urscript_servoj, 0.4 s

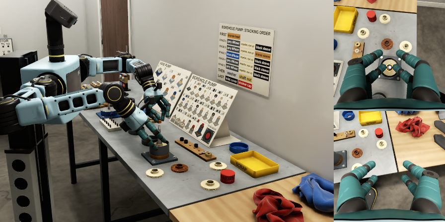R joints 84 96 -75 127 -93 57 -76, 476 -330 240, 60 22 -77, 34 -94 0, 56, tips 19 -36 131, 19 36 131, -19 36 131, -19 -36 131. L joints 85 51 -84 123 -106 55 -69, 470 33 196, 37 -52 -77, -82 -58 0, 27, tips 19 22 131, 19 -22 131, -19 -15 131, -19 15 131. Torso joints 697. Base. Camera 572 -1493 708, -5 95 -30, 100 5 0
servoj([1.4600, 1.6767, -1.3100, 2.2206, -1.6248, 1.0008, -1.3272]) # right
rq_move(126) # right
set_thumb([0.019, -0.036, 0.131]) # right
set_index([0.019, 0.036, 0.131]) # right
set_middle([-0.019, 0.036, 0.131]) # right
set_ring([-0.019, -0.036, 0.131]) # right
servoj([1.4789, 0.8827, -1.4737, 2.1436, -1.8426, 0.9615, -1.1993]) # left
rq_move(193) # left
set_thumb([0.019, 0.022, 0.131]) # left
set_index([0.019, -0.022, 0.131]) # left
set_middle([-0.019, -0.015, 0.131]) # left
set_ring([-0.019, 0.015, 0.131]) # left
set_torso([0.697])
set_base([0.000, 0.000, 0.0000])

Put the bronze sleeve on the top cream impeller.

rq_move(125) # right
set_thumb([0.019, -0.037, 0.131]) # right
set_index([0.019, 0.037, 0.131]) # right
set_middle([-0.019, 0.037, 0.131]) # right
servoj([1.4763, 0.8814, -1.4927, 2.1439, -1.8541, 0.9453, -1.1952]) # left
rq_move(192) # left
set_thumb([0.019, 0.022, 0.132]) # left
set_middle([-0.019, 0.000, 0.125]) # left
set_ring([-0.019, 0.001, 0.126]) # left
set_base([0.000, 0.000, -0.0001])
